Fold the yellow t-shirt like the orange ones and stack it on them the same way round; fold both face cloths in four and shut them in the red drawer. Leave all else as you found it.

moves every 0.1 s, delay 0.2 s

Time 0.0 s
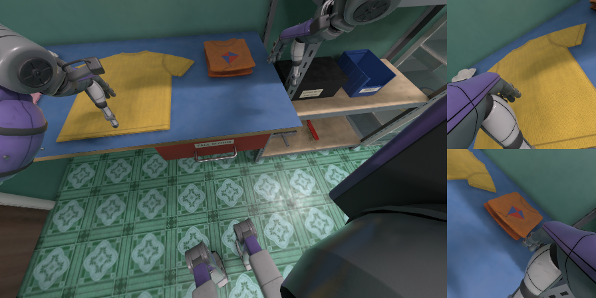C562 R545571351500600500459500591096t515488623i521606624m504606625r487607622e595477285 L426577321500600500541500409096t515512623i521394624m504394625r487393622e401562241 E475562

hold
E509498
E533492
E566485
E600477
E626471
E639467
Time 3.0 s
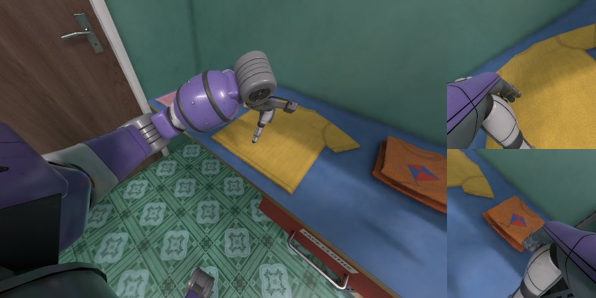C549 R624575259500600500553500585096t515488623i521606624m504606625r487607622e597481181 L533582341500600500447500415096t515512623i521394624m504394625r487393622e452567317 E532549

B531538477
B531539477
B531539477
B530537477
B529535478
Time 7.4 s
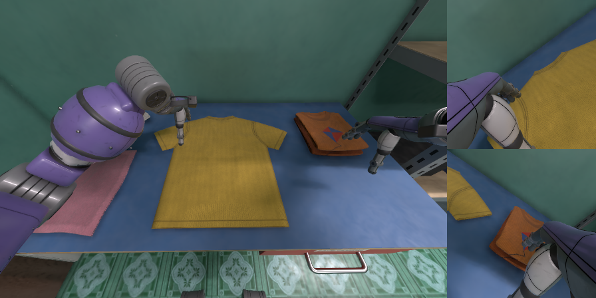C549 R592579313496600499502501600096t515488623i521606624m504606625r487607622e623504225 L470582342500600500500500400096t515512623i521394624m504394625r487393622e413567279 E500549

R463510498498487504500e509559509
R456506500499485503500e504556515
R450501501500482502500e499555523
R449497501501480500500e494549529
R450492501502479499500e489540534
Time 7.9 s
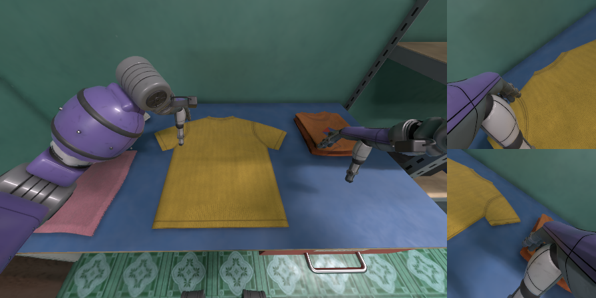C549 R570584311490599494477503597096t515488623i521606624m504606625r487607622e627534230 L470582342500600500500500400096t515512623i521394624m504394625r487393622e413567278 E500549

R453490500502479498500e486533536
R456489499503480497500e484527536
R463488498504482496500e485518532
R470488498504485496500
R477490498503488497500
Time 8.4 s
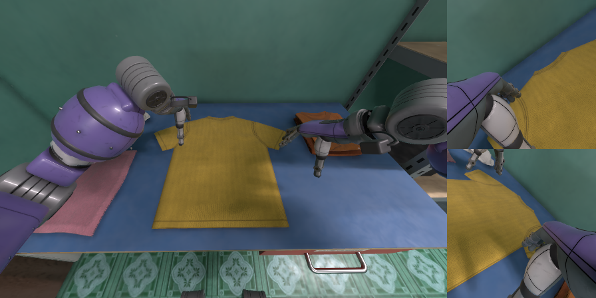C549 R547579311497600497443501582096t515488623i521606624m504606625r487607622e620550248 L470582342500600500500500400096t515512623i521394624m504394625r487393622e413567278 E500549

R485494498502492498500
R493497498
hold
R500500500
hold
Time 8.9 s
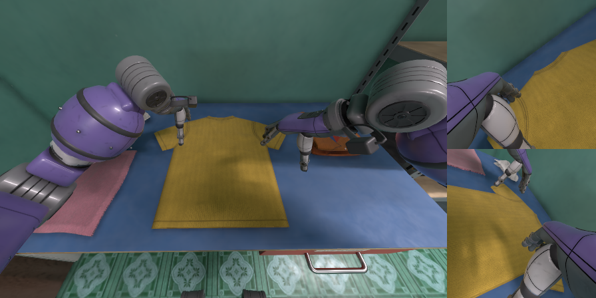C549 R540576310500600500433500574096t515488623i521606624m504606625r487607622e616553255 L470582342500600500500500400096t515512623i521394624m504394625r487393622e413567279 E500549

hold
R495500498500498500500t500502500i500499500r500499500 L498500501500502500500t500499500i500501500m500501500r500501500
R489500495500496500500t500508502i500496501m500498500r500496500 L495500502500504500500t500498501i500502501m500503500r500503500
R481501491500494500500t500504501m500499500 L492500504500507500500t500493502i500505501m500504500
R474501488500492500500t500504501i500495501m500498500r500498500 L490500506500509500500t500496501m500502500r500502500
R468501485500489500500m500495500r500496500 L487501506500511500500t500496501r500503500
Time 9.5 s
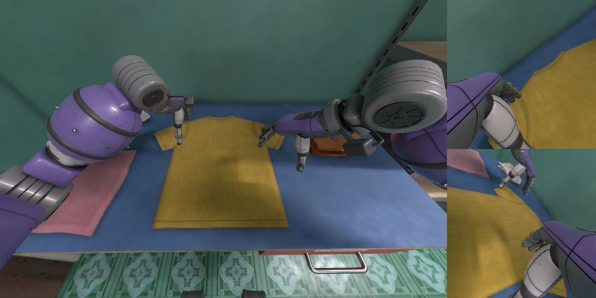C549 R535576308500600500429500571095t515493624i521602625m504605625r488603622e614555258 L468582343500600500494500400096t515509624i521397625m504396625r488396622e411566277 E500549

R465502484500488500500t500504500i500495500r500495500 L486501506500513500500t500491501i500504501m500502500r500506500
R464503484500488500500t500504500i500496500m500495500r500495500 L486501507500514500500t500498500i500503500m500505500r500504500
R463503483500488501500t500504500i500496500m500495500r500495500 L487501507500514500500t500498499i500504500m500505500r500505500
R464504483500488501500t500504500i500496500m500495500r500495500 L487502506500513499500t500500499i500503499m500505500r500504500
R463505483500488500500t500504500i500496500m500495500r500495500 L486502506500513499500t500495500i500502500m500502500r500505500
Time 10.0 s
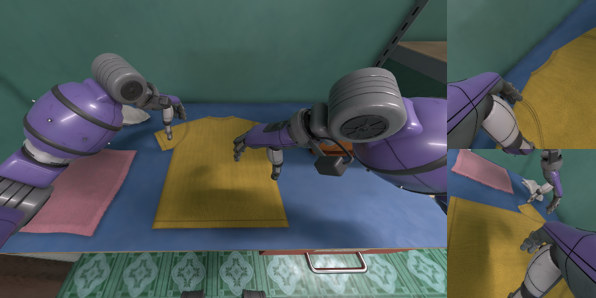C549 R515577299500600500415500553082t515499625i521594626m504597625r488596622e603561269 L460583346500600500469499405084t515502625i521404626m504402625r488403622e406564274 E500549

R463505484500488500500t500504500i500496500m500495500r500495500 L487503506500513500500t500479501i500511501m500507500r500504500
R463505484499488500500t500504500i500496500m500495500r500495500 L488503506501513500500t500496500i500504500m500505500r500504500
R464505484499488500500t500503500i500496500m500495500r500495500 L488503505501514500500t500501499i500502499m500505500r500504500
R464505483500488501500t500503500i500496500m500495500r500495500 L488504505500514500500t500499499i500500499r500506500
R463506483500488501500t500503500i500496500m500495500r500495500 L488504505500513500500t501481498i500509500m500506499
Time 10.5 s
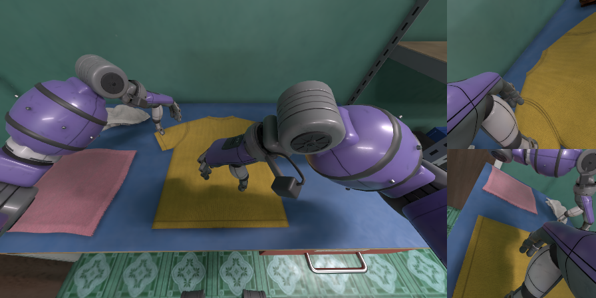C549 R498580291500600499406501535070t515504625i521588626m504590625r488588622e587566280 L454584349500600500448500414068t515493625i521411626m504409625r488409622e402563272 E500549

R463506483500489500500t500506500i500496500m500495500r500495500 L489504505500513500500t500497500i500505500m500504500r500504500
R461507481500490500500t500503500i500496500m500495500r500495500e464503513 L489505504500514500500i500503500m500505500r500503500
R462508481500491501500t500505500i500496500m500495500r500495500 L490505504500513500500t499499500i500503500m500502500r500505500
R463510482500491501500i500495500m500495500r500495500 L490506504500513500500t500487499i500507500m500503500
R466512485500491500500t500506500i500495500m500495500r500495500 L490508503500513500500t500497500i500504500m500504500r500504500
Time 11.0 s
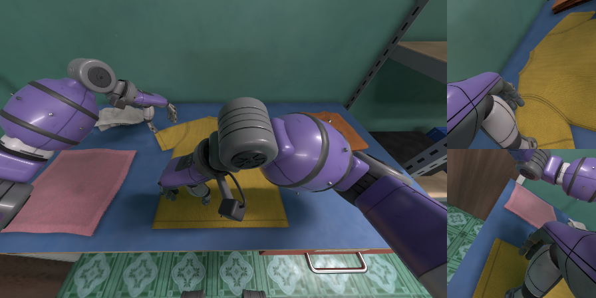C549 R477584282500600500401500515057t515510625i521582626m504582625r488581622e568569287 L448586352500600500429500430056t515487624i521417625m504415625r488416622e402561272 E500549

R472514490500491500500t500504500i500495500m500495500 L491511503500512500500t500503500m500505500r500503500
R480515496500493501500t500504500i500495500m500495500r500497500 L493513503500509500500t500505500i500501500m500505500r500504500
R488516498500495501500t500504500 L496512502500507501500t500499500m499500500
R493513499500496501500t500502500m500499500r500499500 L497508501500505501500t500492499i500505500m499500500
R497508500t500511498i500493499m500497499 L498504500t500501500i500501500m500502500
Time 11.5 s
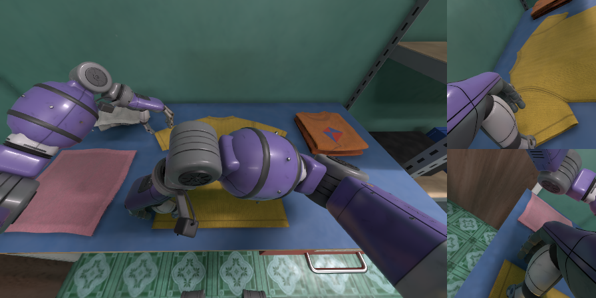C549 R464591277500600499400500502043t515516625i521575626m504575625r488575622e556572287 L444592353500600500416500445047t515483624i521422625m504421625r488422622e404562274 E500549

Rt500502500i500499500m500499500 Lt500503500i500499500
Ri500502500m500501500
Rm500501500
R500501500m500501500 L500501500
R500505500 L500504500
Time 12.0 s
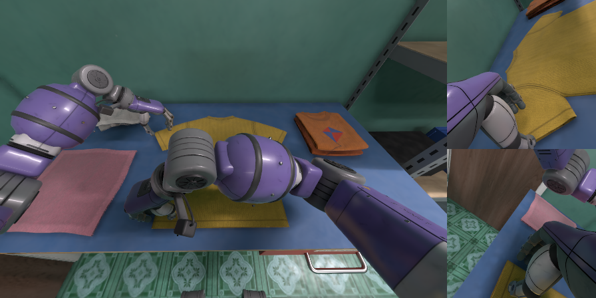C549 R463593277499600499400499500039t515520625i521574625m504574625r488575622e556573286 L444593353500600500415500447046t515484624i521423625m504422625r488422622e404562274 E500549

R500509500 L500508500
R500509500 L500510500
R500508500 L500509500
R500506500 L500506500
R500505500 L500504500
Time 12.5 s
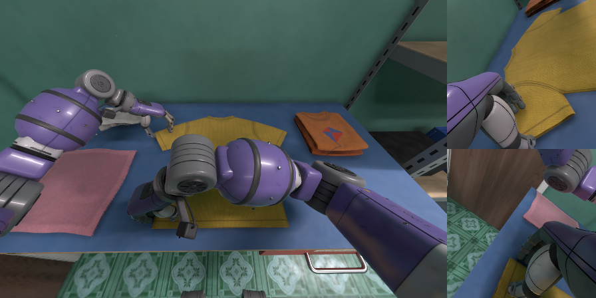C549 R463597277500600499400499500039t515520625i521574625m504574625r488575622e557575285 L444597353500600500415500447046t515484624i521423625m504422625r488422622e404563273 E500549

L500503500
R500502500
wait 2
R501502500t500503499i500499500r500496500 L501502501t500497500i500502500r500504500
Rt500509499i500496500m500498500r500495500 Lt501485498i500508499m500504500r500505500
R501502500500500500500t500503500m500496500r500498500 Lt502471493i500516497m500508499r500505500
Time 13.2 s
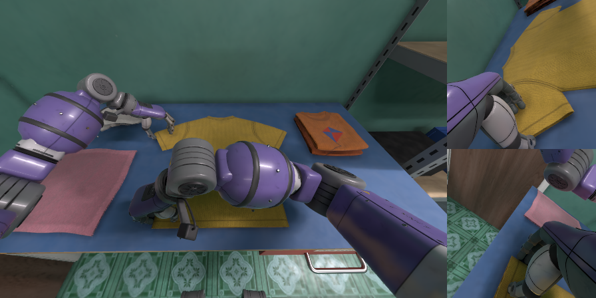C549 R463598277500600500400500500039t515520624i521574625m504574625r488574622e557575285 L444598353500600500415500447045t515483624i521423625m504423625r488423622e404564273 E500549

R501502500t501512498i500493499r500497500 L501502501t504461485i499524494m500513497r500504500
Rt503527492i500485496m500492498r500496500 Lt503472488i499519494m500512497r500506500
R501502500t504538484i499479493m500489496 L501500501t501491498i500509498m500508499r500508500
R501501500t503528488m500490497r500495500 Lt500499501i500506499r500507500
Rt501512495i500490497m500494499r500495500 L501500501t499503503i500505500m500501502r500506500
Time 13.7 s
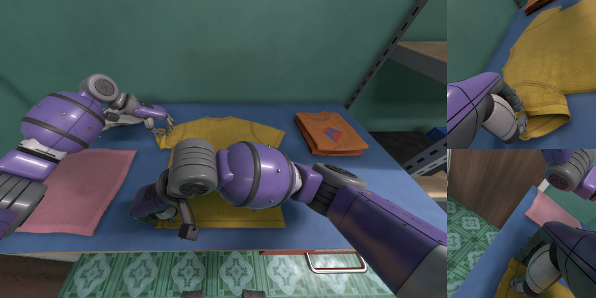C549 R464598277500600500400500500008t517541620i521561623m504567624r488568622e558575284 L444598354500600500415500447000t517453617i520439622m504437622r488431622e405564274 E500549

R501500500t501506498i500490497r500495500 L502500501t499506504i500504500r500505500
Rt501504499i500491498m500497500r500496500 Lt499506503i500502500m500499501
R501501500t500501501i500492499m500498501r500497500 L501501501t499506503i500499501r500501500
R502501500i500493499r500497500 Lt499508502i500497501m500499501r500498500
Rm500498500r500497500 L501500501t499509503i501496502r500497500
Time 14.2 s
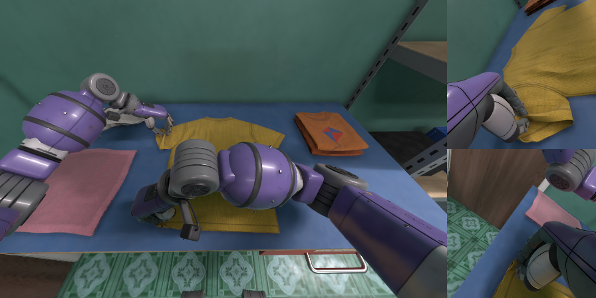C549 R464598277500600500400500500000t516546619i520561624m504561623r488561622e558576284 L445598354500600500415500447004t516459621i520442623m504439624r488440622e405564274 E500549

Rt500501500r500497500 L501501501t500505502i501498502r499500500
R501501500 L501501501t500499500i500499501m500499501r500504500
Rt500501501m500498500 Lt501487497i500504499m500502500r500505500
Rt500500501i500495499 L501502500t502481494i499508497m500505499r500504500
R501501500t501504499i500493498m500497499r500499500 Lt502482493i500509496m500505498
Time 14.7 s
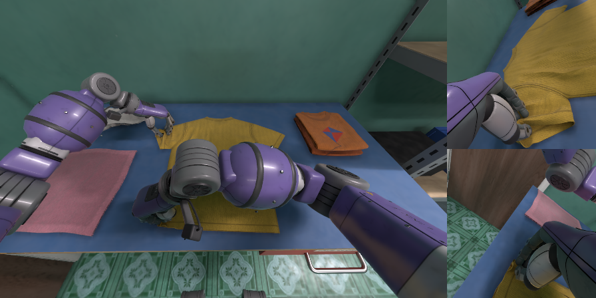C549 R465598277499600500400499500000t516545621i521559624m504560624r488557622e559576284 L445598354500600500415500447008t515463623i521442625m504439625r488441622e406564275 E500549

Rt503517491i499485494m500493497r500498500 Lt503475487i499515494m500508497r500502500
Rt505529483i499478490m501489495 Lt505469481i499519491m501509496
Li499520491
Rt505528483i500478490r500499500 Lt505469481i499521490m500507497r500501500
Rt505528483i499477490m500490496r500498500 Lt505469481m500508497r500502500
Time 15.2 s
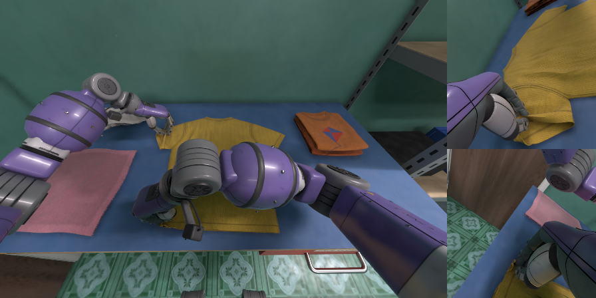C549 R465598277499600500400499500000t516546621i520558624m504557624r488556622e559575284 L446598354500600500415500447000t516456621i521443624m504445623r487444622e406564275 E500549

Rt505529483 Li500522490
Ri499476489 Lt505468481
Rm501490495r500498500 Lt505468481m500508496r500501500
Rt504527483i495476489m501489495 Li498523490
Lm501509496r500501500
Lt505468480m501509496r500501500
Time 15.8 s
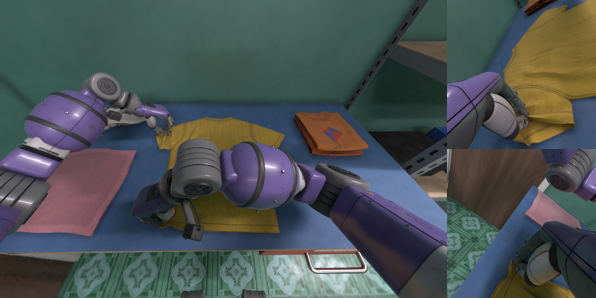C549 R465598277499600500400499500000t516549620i523557625m504556624r488553622e559575284 L446598354500600500415500447000t516455622i522444625m504445623r487447622e406564275 E500549

Rt505528482i497476488m500489495r500498499 Li497523489r500501500
L500501500t505467480m500509496r500501500
R500500501500500501500i497475488 L501494500500500502500
R501497501500500502500 L502487500500500504500i497524489r500501500
R502495500500500503500t506529482 L504482501500500506500m501509495
R502495500500500503500m502489495r500499500 L506481500500500506500m501510495
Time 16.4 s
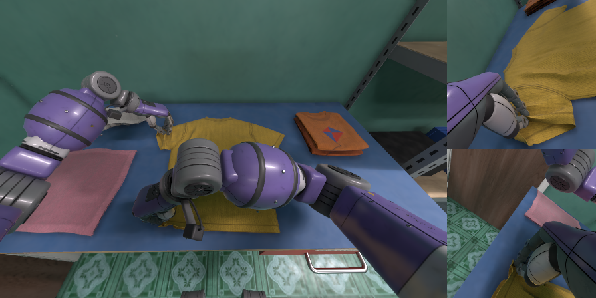C549 R465597277498600499400498500000t515549620i522556625m503555624r488551621e560576284 L446596354497600500415498447000t516454622i522443625m503446624r487448622e406563275 E500549

R502495500500500503500 L509481500500500506500t505467479
R503494500500500504500i497476488m501488494 L510481500500500506500
R504494500500500504500 L512482500500500506500r500501500
R504494500500500503500 L513484500500500506500
R504495500500500503500r500499500 L515485500500500506500
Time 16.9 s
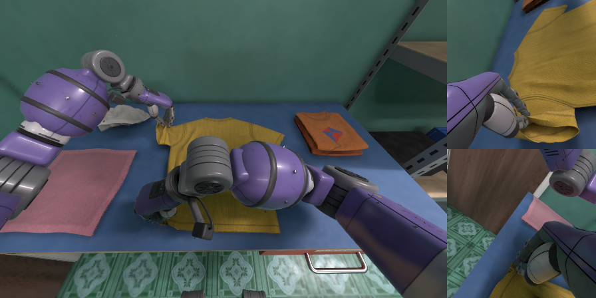C549 R467594277491600500400491500000t515550620i522555626m504556625r488551622e563576283 L451585354485599500417487446000t516454622i523444626m503447624r487449622e408558280 E500549

R504495499500500503500 L516485500500501506500
R505495499500500503500 L518486500500501506500e509488511
R505496500500500503500 L519488500500500506500
R506497500500500503500 L520489500500499506500
R506497500500500503500 L521490499500500505500
